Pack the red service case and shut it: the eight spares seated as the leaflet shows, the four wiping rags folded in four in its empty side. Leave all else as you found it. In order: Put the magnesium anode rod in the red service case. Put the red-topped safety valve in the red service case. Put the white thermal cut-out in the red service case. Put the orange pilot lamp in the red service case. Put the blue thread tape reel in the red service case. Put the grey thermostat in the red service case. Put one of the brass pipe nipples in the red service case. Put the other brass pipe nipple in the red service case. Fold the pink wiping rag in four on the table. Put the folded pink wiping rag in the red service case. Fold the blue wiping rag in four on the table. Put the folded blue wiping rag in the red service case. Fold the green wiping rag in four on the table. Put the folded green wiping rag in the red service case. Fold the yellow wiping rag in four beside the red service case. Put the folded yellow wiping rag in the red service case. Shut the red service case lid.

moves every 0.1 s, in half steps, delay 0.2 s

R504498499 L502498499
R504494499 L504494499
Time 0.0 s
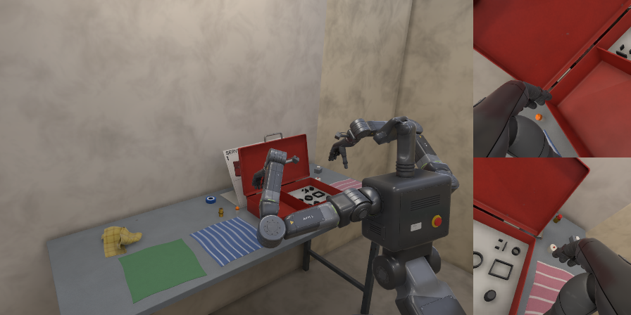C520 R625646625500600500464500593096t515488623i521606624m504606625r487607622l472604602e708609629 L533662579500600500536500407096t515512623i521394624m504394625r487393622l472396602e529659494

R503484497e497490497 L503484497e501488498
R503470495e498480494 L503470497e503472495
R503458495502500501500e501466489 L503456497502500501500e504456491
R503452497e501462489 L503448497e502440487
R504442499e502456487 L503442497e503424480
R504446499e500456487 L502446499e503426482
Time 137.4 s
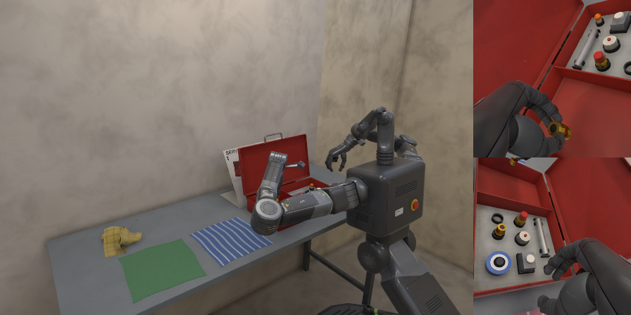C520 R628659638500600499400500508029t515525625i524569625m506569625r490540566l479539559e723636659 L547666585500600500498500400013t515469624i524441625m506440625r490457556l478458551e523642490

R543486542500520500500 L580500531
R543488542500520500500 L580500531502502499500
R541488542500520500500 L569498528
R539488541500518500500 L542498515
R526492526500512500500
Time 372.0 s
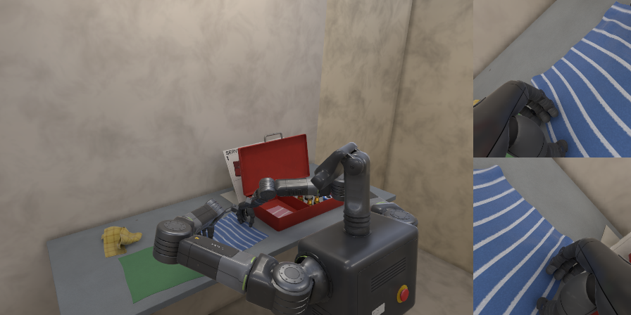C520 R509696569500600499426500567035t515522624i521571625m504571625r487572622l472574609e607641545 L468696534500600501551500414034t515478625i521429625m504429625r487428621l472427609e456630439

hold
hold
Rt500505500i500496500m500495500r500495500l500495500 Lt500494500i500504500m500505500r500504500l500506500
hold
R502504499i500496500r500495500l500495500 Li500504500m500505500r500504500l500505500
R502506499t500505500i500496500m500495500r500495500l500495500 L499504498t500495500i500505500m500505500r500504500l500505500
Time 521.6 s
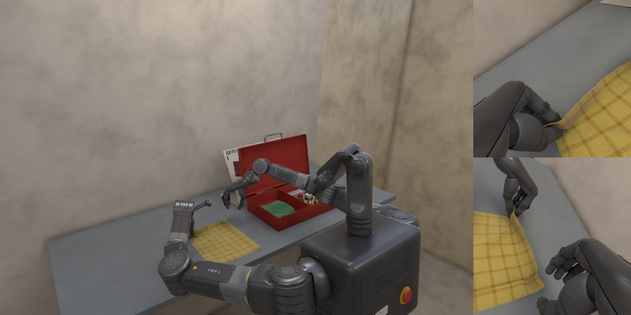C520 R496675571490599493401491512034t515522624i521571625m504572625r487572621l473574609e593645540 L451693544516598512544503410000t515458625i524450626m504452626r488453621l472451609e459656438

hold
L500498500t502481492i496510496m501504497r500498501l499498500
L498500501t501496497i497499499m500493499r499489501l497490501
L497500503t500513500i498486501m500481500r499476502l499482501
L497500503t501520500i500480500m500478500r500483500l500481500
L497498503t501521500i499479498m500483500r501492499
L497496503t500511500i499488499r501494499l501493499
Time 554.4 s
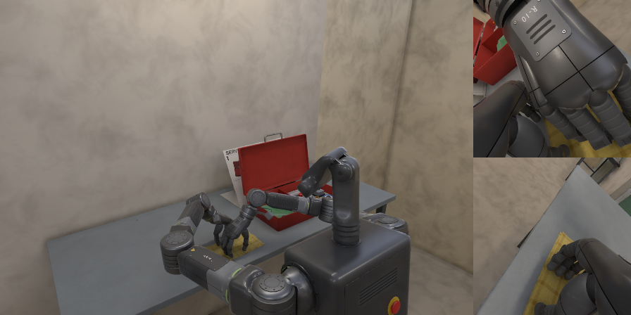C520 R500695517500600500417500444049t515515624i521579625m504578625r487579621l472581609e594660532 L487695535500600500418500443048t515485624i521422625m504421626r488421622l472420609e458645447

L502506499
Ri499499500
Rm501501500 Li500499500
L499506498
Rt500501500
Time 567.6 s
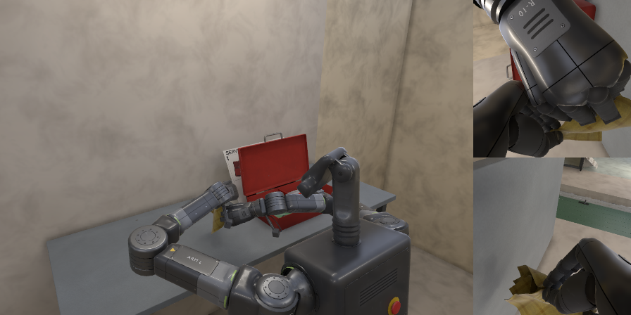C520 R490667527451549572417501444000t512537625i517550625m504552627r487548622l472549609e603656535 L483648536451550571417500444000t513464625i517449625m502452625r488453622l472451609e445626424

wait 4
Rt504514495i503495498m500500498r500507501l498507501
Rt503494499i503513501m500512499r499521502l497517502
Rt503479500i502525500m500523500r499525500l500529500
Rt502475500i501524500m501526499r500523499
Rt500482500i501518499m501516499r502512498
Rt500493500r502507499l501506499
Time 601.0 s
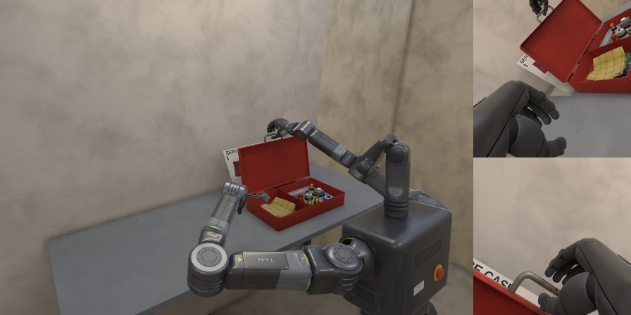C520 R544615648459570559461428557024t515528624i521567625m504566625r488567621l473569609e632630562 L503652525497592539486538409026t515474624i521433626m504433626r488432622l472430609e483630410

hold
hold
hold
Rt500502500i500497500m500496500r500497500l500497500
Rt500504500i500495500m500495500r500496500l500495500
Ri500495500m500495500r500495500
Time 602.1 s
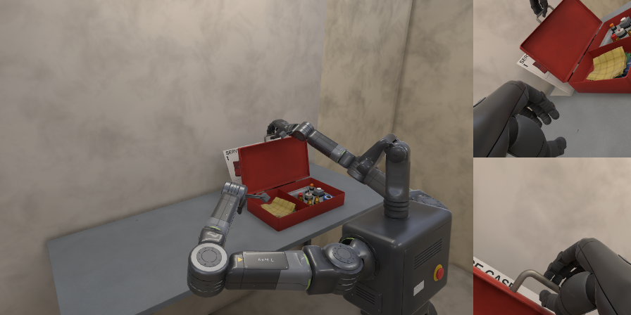C520 R544616649459570559461428557013t515532624i521560625m504560626r488560621l473562609e630630561 L503652525497592539486538409026t515474624i521433626m504433626r488432622l472430609e483630410

Rt500504501i500494500m500495500r500495500l500495500
Rt500504500r500496500l500496500
Rt500503499i500497499m500498499r500499499l500495500
Rt501511496i499494497m500497498r500497499l500495500
Rt502518492i499490495m500496497
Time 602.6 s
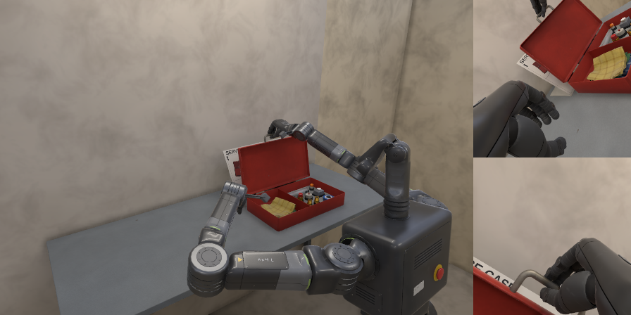C520 R544616649459570559461428557002t515536625i521554626m504552626r488554622l473555609e630630561 L503652525497592539486538409026t515474624i521433626m504433626r488432622l472430609e483630410

Rt502519492m500496497r501497499l500498499
R504498499500500500500t502520492i500491496m500495498r501497499l501498499
hold
Ri499491497
Rt501519493m501497499
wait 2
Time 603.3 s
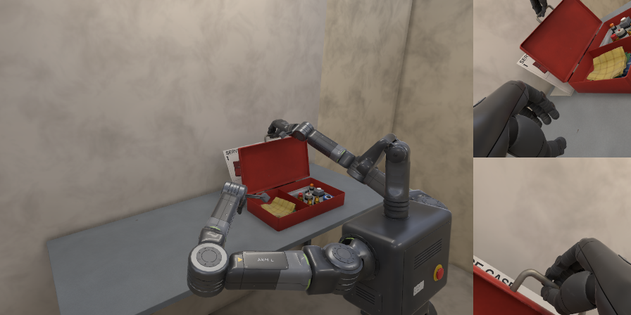C520 R544616649460570559460428557000t516538624i521551625m504549625r488552622l473551610e630630561 L503652525497592539486538409026t515474624i521433626m504433626r488432622l472430609e483630410

hold
hold
R506496498
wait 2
R505496496
R510494491
R514492483
R522490475
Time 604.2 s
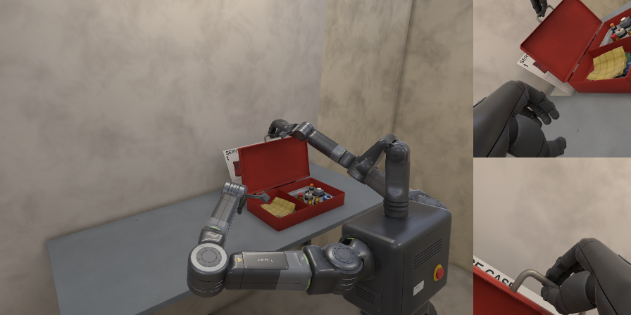C520 R544616649459570559460428557000t515538624i520551625m505549625r488552622l473551610e630630562 L503652525497592539486538409026t515474624i521433626m504433626r488432622l472430609e483630410

R528490467
R532490459
R537490454
R538494451
R538496451e552510508
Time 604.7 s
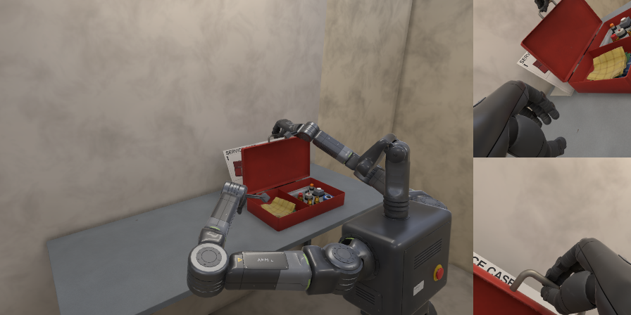C520 R549614641459569560460428557000t515538624i520551625m505549625r488552622l473551609e639634564 L503652525497592539486538409026t515474624i521433626m504433626r488432622l472430609e483630410

R538498451m500498499r500497498
R538500453498498501500
R538504453
R538506453
R538508453i500492497r500498499
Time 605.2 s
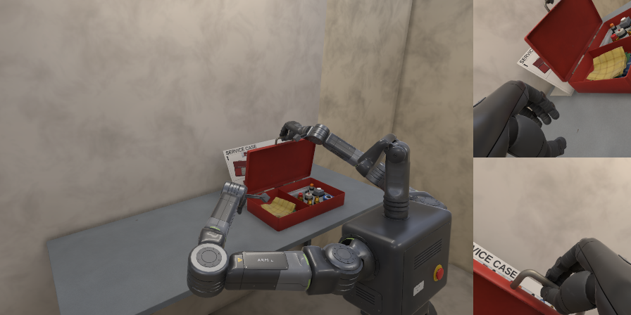C520 R557614629459569560460428556000t516538624i520550625m505549625r488552621l473550609e651637566 L503652525497592539486538409026t515474624i521433626m504433626r488432622l472430609e483630410

R538510453
R539512455i500493497l499500500
R537514456
R534514461e536508496
R530514466m500499499e536504496
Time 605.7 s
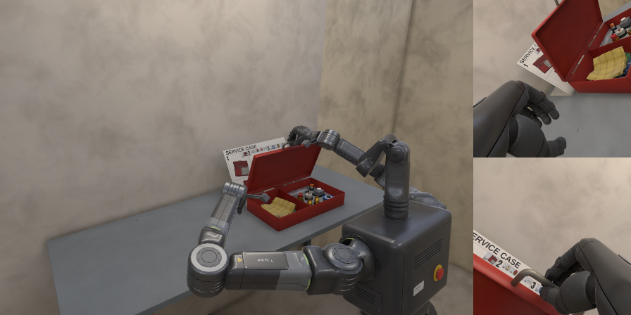C520 R565617617459569560460428556000t516538624i521550625m505548625r487552621l474549609e662641566 L503652525497592539486538409026t515474624i521433626m504433626r488432622l472430609e483630410

R526510474e528504496
R522508481t499520492
R514502492
R510498497l498500500
hold
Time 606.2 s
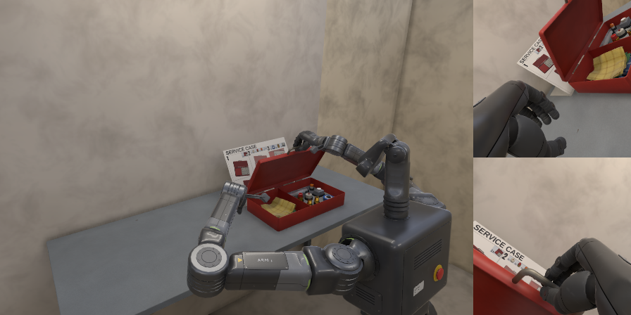C520 R570621610459569560459428556000t517538624i521550625m505548624r487552621l474550609e669643565 L503652525497592539486538409026t515474624i521433626m504433626r488432622l472430609e483630410

Rm499500500
hold
R508496500
R510500493498498501500
R514506483
R520512475
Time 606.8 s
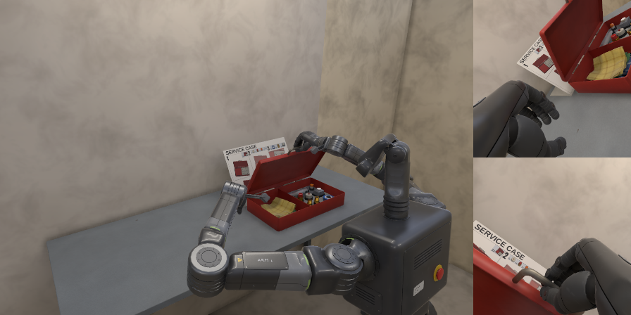C520 R570621610459570559459428556000t517538624i521550625m504549625r487551621l473550608e670643565 L503652525497592539486538409026t515474624i521433626m504433626r488432622l472430609e483630410

R525516470t499520492m501496498
R529522464
R531526462
R531530462t498520492m500498499
R529530462496500501500
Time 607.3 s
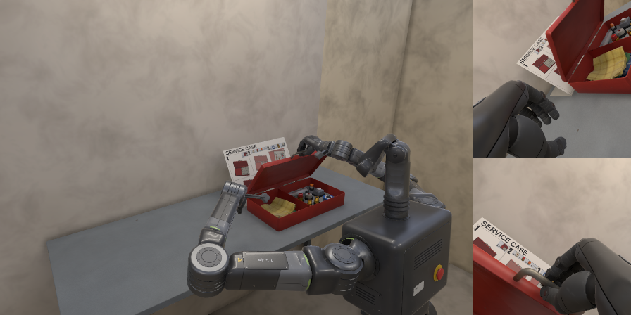C520 R574625604459570559459428556000t516538624i521550625m504547624r487551621l473550608e675646563 L503652525497592539486538409026t515474624i521433626m504433626r488432622l472430609e483630410

R529532464496500499500i499494498
R527534465493498498500e532504489
R528536467493498498500e530502487
R526538467491500498500i499494497e532504489
R525538470493500498500
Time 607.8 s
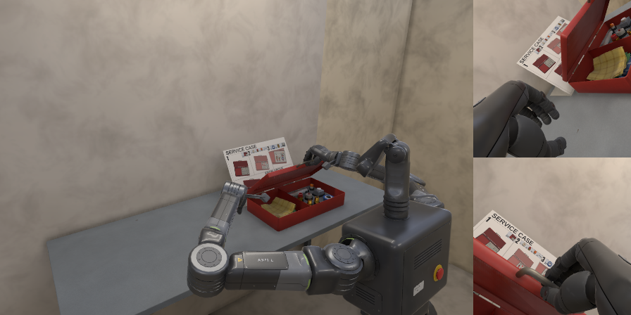C520 R579633596460571559458429557000t516538624i521550625m504547624r487551621l473550608e682649561 L503652525497592539486538409026t515474624i521433626m504433626r488432622l472430609e483630410

R523540470493500498500
R523542472493500498500
R522544475492498500500
R520544475492498500500
R519546478491500498500
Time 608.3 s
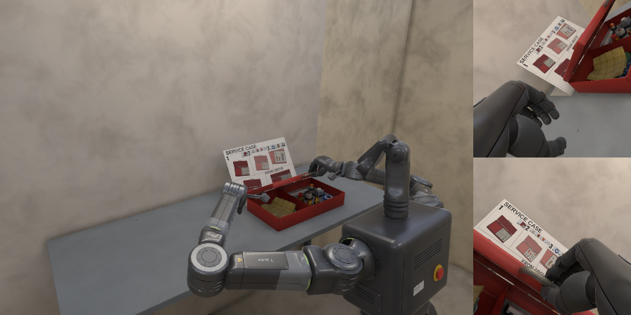C520 R584644588463574556456433560000t516538624i521550624m504547624r487551621l473550608e688651558 L503652526497592539486538409026t515474624i521433626m504433626r488432622l472430609e483630410

R519548478493500498500
R517548480493500498500t499520491
R516548483493500498500
R514548485491500498500
R511544488
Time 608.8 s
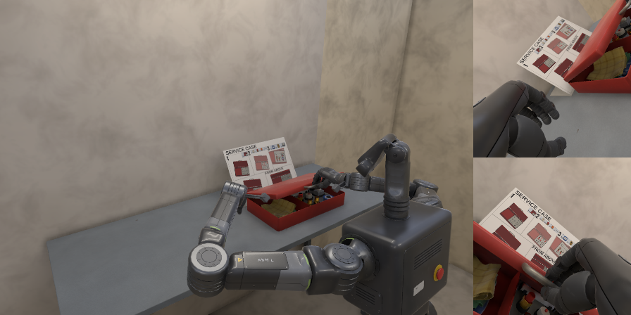C520 R588658582465578552454437563000t515538624i521550625m504547624r487551621l473550608e693654555 L503652526497592539486538409026t515474624i521433626m504433626r488432622l472430609e483630410

R510536491494500500500
R508528493
R507518494
R505508496496500501500m500497498
Re506492500
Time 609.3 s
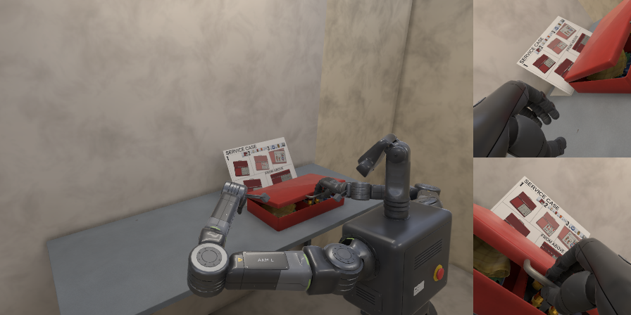C520 R590667580467580550453440565000t515538624i521550625m504547624r487551621l473550609e696657553 L503652525497592539486538409026t515474624i521433626m504433626r488432622l472430609e483630410

hold
Ri500495498
Rl498500500
R504498499
R503502497497498503500
R503506495495498504500
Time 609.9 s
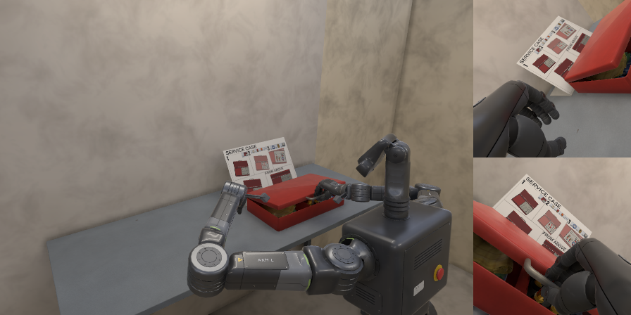C520 R590670579467581549452441565000t515539624i522550625m504547624r487552621l473551608e696657553 L503652526497592539486538409026t515474624i521433626m504433626r488432622l472430609e483630410

R503508495
R501508496i499494498
R501510496496500501500t500520492
R503510495
R503510495
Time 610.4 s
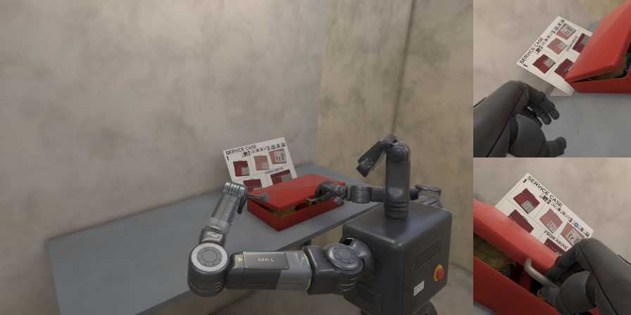C520 R590671579467581548452441565000t515539624i522550625m504547624r487552621l473551608e697657553 L503652526497592539486538409026t515474624i521433626m504433626r488432622l472430609e483630410

R503510495496498501500
R501510498
R501510498
R501510498496500501500
R501510498
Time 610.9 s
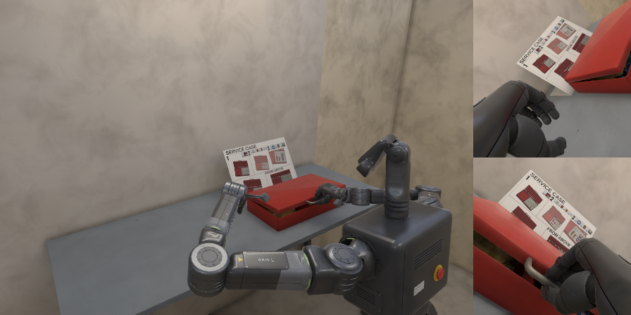C520 R591675578467582547451443566000t515539624i521550625m504547624r487551621l472551608e697658552 L503652526497592539486538409026t515474624i521433626m504433626r488432622l472430609e483630410

R501510498496500501500
R501510498l500499500
R501510498496500501500r501499500
R503510497
R501508498496500501500t501520492m501498499
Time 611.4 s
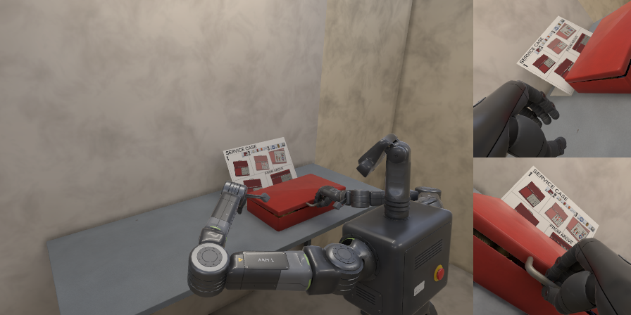C520 R591678578468583546451444567000t515539624i521550625m504547624r487551621l472552609e697659552 L503652526497592539486538409026t515474624i521433626m504433626r488432622l472430609e483630410

R501508498
R501508498t501519492
R501508498497500503500l501497499
R501510498496500501500t501519492i499493498m500497499
R501514498
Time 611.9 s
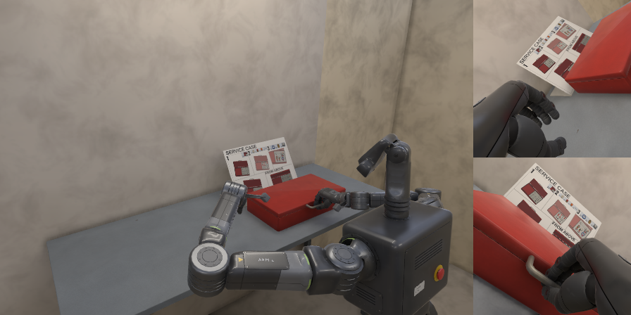C520 R591680578468583545451444567000t515540623i521550625m505547624r488551621l472553609e697660551 L503652526497592539486538409026t515474624i521433626m504433626r488432622l472430609e483630410

R501516498i499492497
R501496498i499489495l502495499
hold
Rt502515494i499491496
Ri498493497
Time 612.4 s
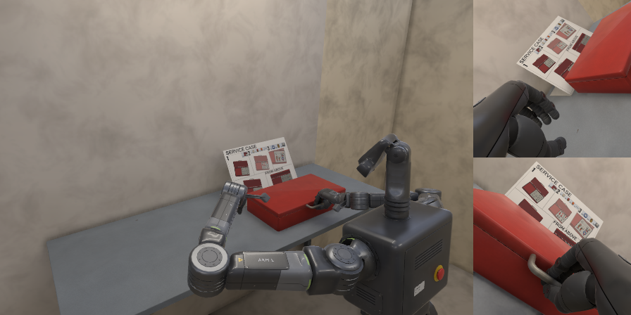C520 R591681578468584544451446568000t515543623i522551625m504547624r488550621l472554610e697661551 L503652526497592539486538409026t515474624i521433626m504433626r488432622l472430609e483630410

Rl503495498
hold
R503496495t501508497i500496499m500498499l501497499
Rt501500500i501500500m500499500l499500500
R505496494t500499500i501500500m500501500r500501500l500501500
R504496493t500499500i500501499m500502500r500502500l500502500
R504496493t500498500i500502500m500503500r500503500l500502500
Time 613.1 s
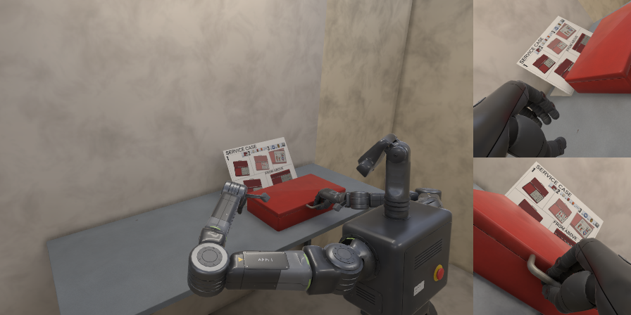C520 R591681578468584544451446568000t515541623i522552626m504547625r488550621l471555610e697660551 L503652526497592539486538409026t515474624i521433626m504433626r488432622l472430609e483630410

R505496494t500497500i500502500m500503500r500504500l500502500
R505496494t500490500i500512500m500513500r500508500l501509499
R505494494t500489501i500515500r500514501l502512498
R505490494t500492501i499511499m500512501r500513500
R507486494i499503500r499506500l500504499
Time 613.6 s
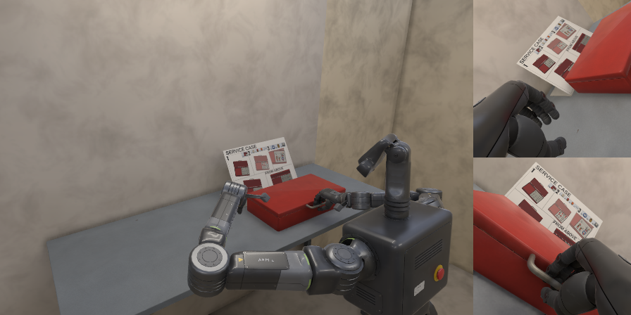C520 R591681577467584544451446568004t515537623i522557626m504553624r488556621l472560610e698660551 L503652526497592539486538409026t515474624i521433626m504433626r488432622l472430609e483630410

R508480491i500498500l499499500
R509476487i500498500
R509472487
R507470490
R505466494
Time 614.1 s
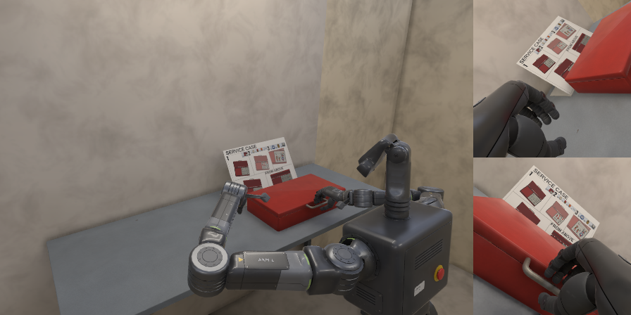C520 R593677575468584544451445568022t515528624i521565625m504565625r487567621l472568609e699659551 L503652526497592539486538409026t515474624i521433626m504433626r488432622l472430609e483630410

R502466499
R497470505
R494470508
R494476508
hold
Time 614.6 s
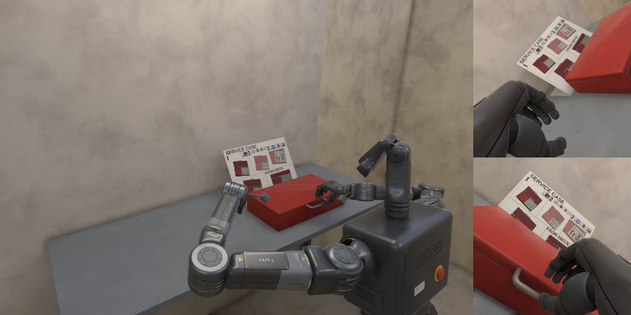C520 R593669575468584544451446568022t515528624i521565625m504565625r487567621l472568609e698656552 L503652526497592539486538409026t515474624i521433626m504433626r488432622l472430609e483630410

hold
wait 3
R498500499
hold
hold
hold
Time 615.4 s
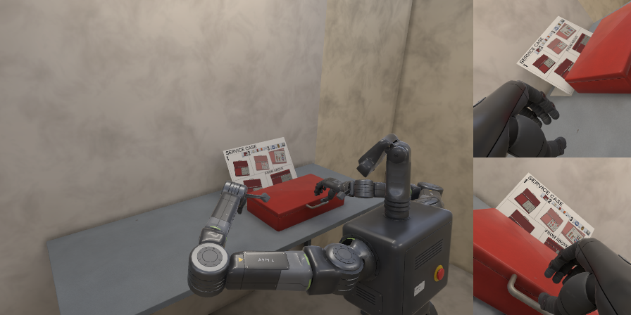C520 R592667576468584544451445568022t515528624i521565625m504565625r487567621l472568609e697656553 L503652526497592539486538409026t515474624i521433626m504433626r488432622l472430609e483630410

R498498509494500495500t500503500i500498500m500497500r500498500l500497500
R493498519486500489500t500505500i500496500m500495500r500496500l500495500
R488496529480500483500i500496500m500495500l500495500
R482494532475500480500t500504500i500495500m500495500r500496500l500495500
R481496535474500481500t500504500i500495500m500495500r500496500l500495500e455482526
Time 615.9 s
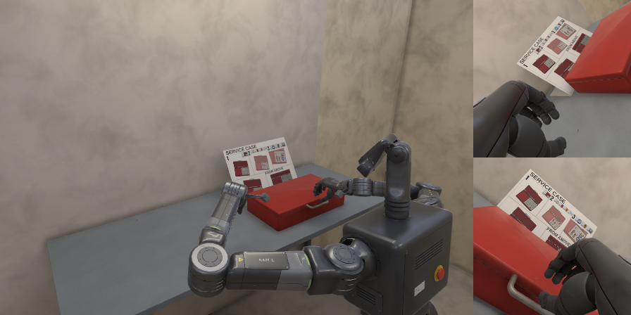C520 R592668577469586542450448569019t515530624i521564625m504563625r487566621l472566609e695655554 L503652525497592539486538409026t515474624i521433626m504433626r488432622l472430609e483630410

R481500535474500481500t500504500i500495500m500495500r500496500l500495500
R483508534473500479500t500504500i500495500m500495500r500496500l500495500
R482514532475500480500t500504500i500495500m500495500r500496500l500495500
R486516525479500485500t500504500i500495500m500496500r500496500l500495500
R490514517485500490500t500505500i500496500r500496500
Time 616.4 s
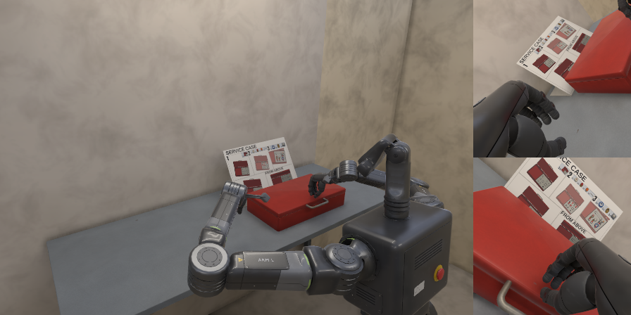C520 R587669585486597519443476579004t515537624i521556625m504555625r487559621l472557609e684652560 L503652526497592539486538409026t515474624i521433626m504433626r488432622l472430609e483630410

Rt500503499i500497499m500498499r500495500
R501500502t501512495i499492497m500496498
Rt502522491i499487495m500494497
Rt501514495i499491497m500497499
Rt501504499i499496499m500499500
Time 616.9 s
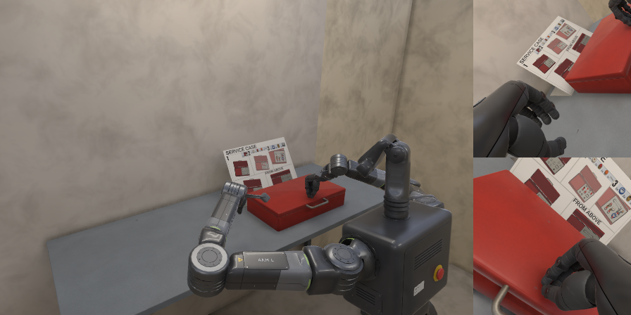C520 R585672589494600508441490580000t515541624i521552626m504550625r487553621l472553609e678652562 L503652526497592539486538409026t515474624i521433626m504433626r488432622l472430609e483630410

Rt500501499i499497499m501500500
R502502499t500501499i500497499
R502504499
R500504500
R499502498m499500500
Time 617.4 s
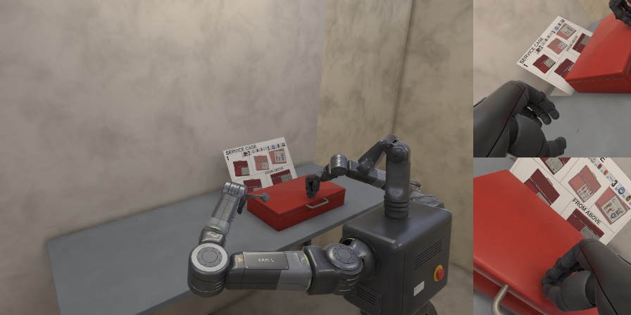C520 R585672589494599508441490580000t515542624i521552626m505550625r487551621l472553609e678652562 L503652526497592539486538409026t515474624i521433626m504433626r488432622l472430609e483630410

R499504498
Rt502513496i499492497m500497499
Rt503522490i499487494m501494497
Rt504526487i498485493m501493496
Rt503521490i498488494m500495497
Rt503519491i497489495
